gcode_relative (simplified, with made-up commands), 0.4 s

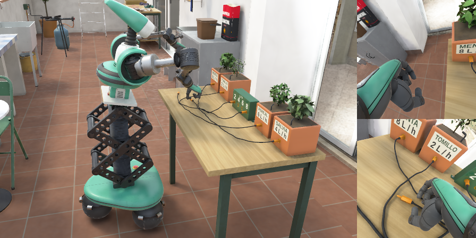R 447 -24 21, -4 21 -98, 99 15 -1, 12, tips 18 28 106, 17 66 107, 6 43 74, -10 40 66, -21 39 60. L 477 327 192, 11 -17 -98, -82 -57 1, 12, tips 18 -28 107, 17 -66 108, 7 -43 75, -10 -40 66, -21 -39 59. Base. Camera -160 -1827 758, 25 87 -42, 96 -27 1

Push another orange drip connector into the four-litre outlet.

T1 G91 G1 X2.7 Y3.4 Z-6.3 A0.2 B-0.1 C1.4 S12.5
T2 G91 G1 X0.0 Y0.0 Z0.0 A0.0 B0.0 C0.0 S12.2
